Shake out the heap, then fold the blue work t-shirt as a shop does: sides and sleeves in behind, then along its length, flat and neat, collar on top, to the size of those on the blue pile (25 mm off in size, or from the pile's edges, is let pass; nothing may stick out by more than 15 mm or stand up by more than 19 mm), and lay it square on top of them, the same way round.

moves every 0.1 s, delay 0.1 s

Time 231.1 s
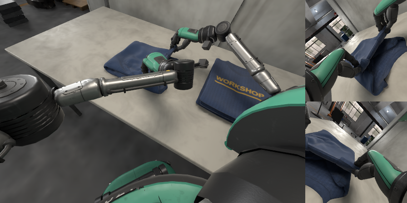C557 R534588389463590523423457547001t515537624i521554626m502552627r487547622l472549609e602566292 L509588345482592535543539419000t518463625i521448626m509449626r487452622l472451609e450550274 E475548

R508518495502501503500 L509518494502502501500e508523492
R509518495502501503500 L508518494502502502500e507523491
R508516495 L508516495502502501500e507520491
R505511496 L505511496e505513494
R502504499
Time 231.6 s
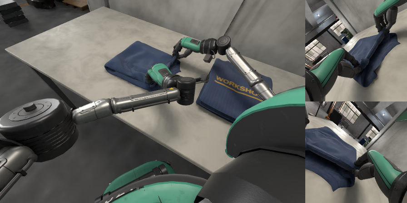C557 R538597387459588525425452546001t515537624i521554626m502552627r487547622l472549609e602571286 L513597343481590538540543419000t518462625i521448626m509449626r487452622l472451609e454561270 E475548

R500501500500500500500
hold
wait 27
Lt503462480
R501499499t505533484i499480491m502489493r500503501l499503500 L501500499t502468484i499517492m496509494r500498500l500497500
R502498498t502513495i500497497m501503497r500511501l498511501 L502499498t499488495i500501499m496496498r500492500l498489501e503506497
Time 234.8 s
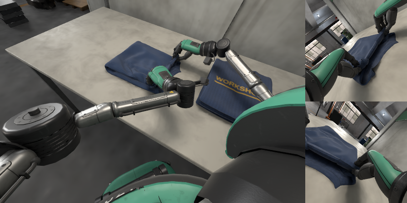C556 R538599386459588525425452546001t515537624i521554626m502552627r487547622l472549609e602571286 L514598343481590539540543419000t518462625i521448626m509449626r487452622l472451609e454562269 E475548

R503498498t501491499i501514500m501517498r500521501l500523500 L503499498t498511500i501486500m498483500r499482500l499478501e504508496
R503499498t501483500i502517499m501519499r500521500l500519500 L503499498t499519500i503482499m499480500r500480500l500482500e504508496
R503499499t500479501i501518499m502517499l501511499 L503499499t499522501i502481499m499482500r501487500
R502499499t500488501i500509499m501508500r500508499l501507499 L503499498t500511500i501490499m499492499r501490500l502493499
R502498498t500497500i500502500m500502500 Lt500503500i500497500m500498500
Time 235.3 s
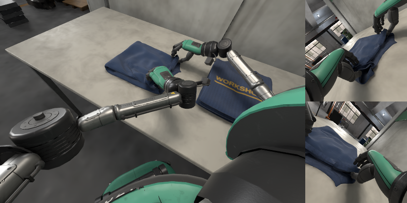C556 R540598386459588525425452546033t515523624i521571625m504571625r487570622l471571610e603571285 L515598342481590539540543419033t515477624i521429626m504429626r487432622l471430610e455565268 E475548

R502498498 L502499498t500499500i499501500
R503499498m500499500 L503499498
R503499498 L503499498i500501500l500499500
hold
hold
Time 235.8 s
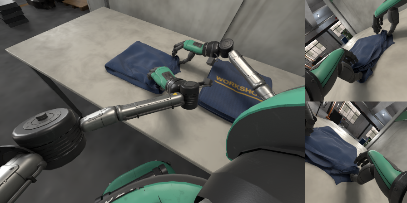C556 R541598385459588525425452546038t515520624i521573625m504573625r487574622l472576609e604571284 L516598341481590539540543419038t515480624i521427625m504427625r488426622l473425610e456565268 E475548

hold
L501499499
R504500498 L504499497
R508500495 L508499495
R511499493 L510499494
R511498493 L511498494
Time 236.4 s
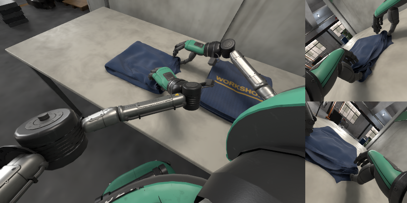C557 R543598384459588525425452546038t515520624i521573625m504573625r487574622l472576609e605571283 L518598340481590539540543419038t515480624i521427625m504427625r488426622l473425610e457565268 E475548

R510497494 L511497494
R508495495 L509495495
R506487497 L506487496
R503479498 L503479498
R499471500e508486504 L499472500
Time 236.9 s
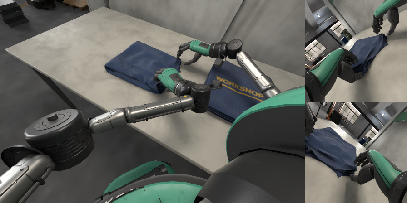C557 R547595381459588525425452546038t515520624i521573625m504573625r487574622l472576609e607570280 L522595338481590539540543419038t515480624i521427625m504427625r488426622l473425610e461565268 E475548

R496471502e507485506 L496470502e495484509
R496480502e504490505 L496479503e495485508
R498491501e501497502
L499499500
hold
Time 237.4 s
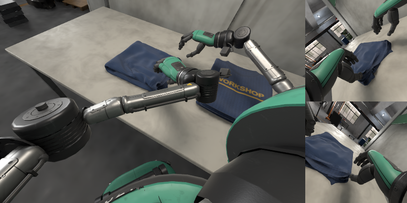C557 R546585382459588525425452546038t515520624i521573625m504573625r487574622l472576609e610564282 L522584338481590539540543419038t515480624i521427625m504427625r488426622l473425610e460559271 E475548

hold
B498498499
B491494495
B482487490
L503499498501500501500 B473480485
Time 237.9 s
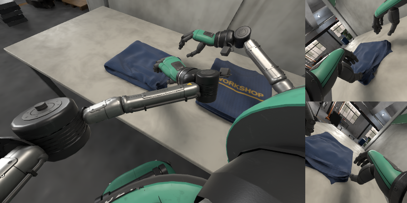C557 R547584381459588525425452546038t515520624i521573625m504573625r487574622l472576609e611564281 L522584338481590539540543419038t515480624i521427625m504427625r488426622l473425610e461559270 E475548

R504498497501500501500 B467475483
B464474481
B465475482
R498499500 B469478483
B477483487
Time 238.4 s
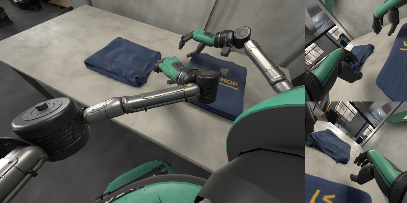C557 R546584382459587526426451546038t515520624i521573625m504573625r487574622l472576609e609565282 L521584338480590540540544419038t515480624i521427625m504427625r488426622l473425610e459559271 E475548

B486490492
hold
hold
hold
hold
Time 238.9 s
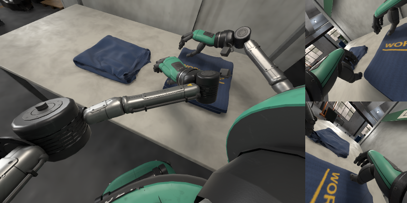C557 R546584382459587526426451546038t515520624i521573625m504573625r487574622l472576609e610565282 L521584338480590540540544420038t515480624i521427625m504427625r488426622l473425610e460559271 E475548

hold
hold
L500500500
hold
hold
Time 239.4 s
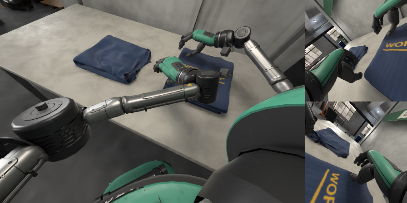C557 R546584382459587526425451546038t515520624i521573625m504573625r487574622l472576609e610565282 L521584338480590540540544420038t515480624i521427625m504427625r488426622l473425610e460559271 E475548

hold
R488500505500499500500t500498500i500503500m500502500r500502500l500503500 L489500503500497500500t500502500i500498500m500498500r500498500l500498500
R476501510500498499500t500492500i500508500m500508500r500508500l500508500 L478501507500494500500t500508500i500492500m500492500r500492500l500492500
R468501513499498498500t500491500i500509500m500509500r500509500l501507500 L471502510500493500500t500510500i500490500m500491500r500490500l500491500
R468501513499498498500m500507500 L471502510499493500500
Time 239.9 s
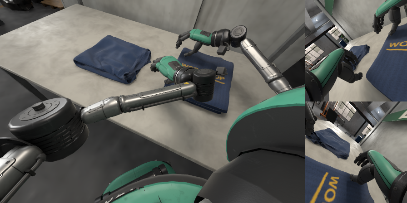C557 R542585384459588525425452545043t515518624i521576625m504576625r487577622l472579609e608564285 L517584340479590539543544421043t515482624i521424626m504424626r488424622l473421610e457559271 E475548

R468501512499498499500i500503500l500503500 L471501509499493500500
R469501512500497499500 L472501509500493500500t500501500l500499500
R469501512500497499500t500499500 L472501509500493500500e486494503
R469501512500498499500 L471501509500492500500e485488505
R468501512499498499500 L471501509500492500500e486490503
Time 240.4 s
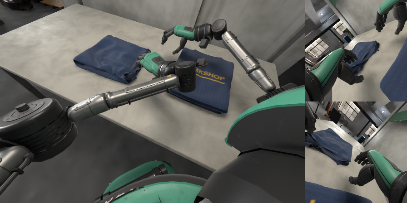C557 R526585390460589522421455542057t515511624i521583625m504583625r487583622l472585609e598566296 L503585344475590535552543426057t515489624i521417625m504417626r488416622l472415610e451559271 E475548

R469501512500498499500 L472501509500493500500e488496500
R469501512500498499500 L472501509499493499500e489498499
R469502513500498499500 L472501509499493500500e488494501
R469501513499497499500 L472501510500493500500e488490503
R471501512 L473501509500493500500e489492502
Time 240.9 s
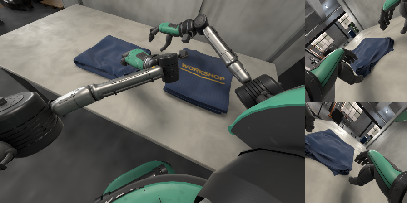C557 R510586396461590519419457539057t515511624i521583625m504583625r487583622l472585609e585567305 L489586349471591531561542433057t515489624i521417625m504417626r488416622l472415610e445556272 E475548

R481499507500499499500 L482501506
R492499502
hold
hold
hold
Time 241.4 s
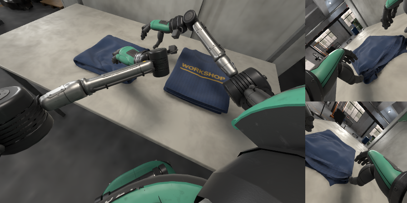C557 R502586399462591517417458538057t515511624i521583625m504583625r487583622l472585609e577566309 L481587351470591529565542437057t515489624i521417625m504417626r488416622l472415610e442554272 E475548

hold
R500506500 L500506500
R501513500 L500512500
R501518500 L500517500
R500517500 L500517501
